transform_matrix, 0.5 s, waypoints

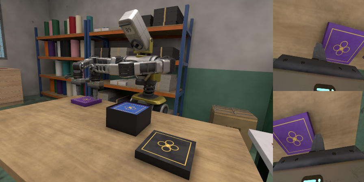R 360 -357 855, 0 0 -100, 17 -99 0, 0. L 332 -171 855, 0 0 -100, 17 -99 0, 0. Base. Camera 865 638 1097, -76 -62 -19, -64 77 5
right matrix: 0.986 0.166 0.002 0.360 0.166 -0.986 0.001 -0.357 0.002 -0.001 -1.000 0.855; gripper: 0.000
left matrix: 0.986 0.169 0.004 0.332 0.169 -0.986 -0.002 -0.171 0.003 0.002 -1.000 0.855; gripper: 0.000
base: 0.000 0.000 0.000

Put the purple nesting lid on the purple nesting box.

right matrix: 0.986 0.166 0.002 0.361 0.166 -0.986 0.000 -0.356 0.002 0.000 -1.000 0.836
left matrix: 0.986 0.169 0.003 0.331 0.169 -0.986 -0.002 -0.170 0.003 0.002 -1.000 0.836
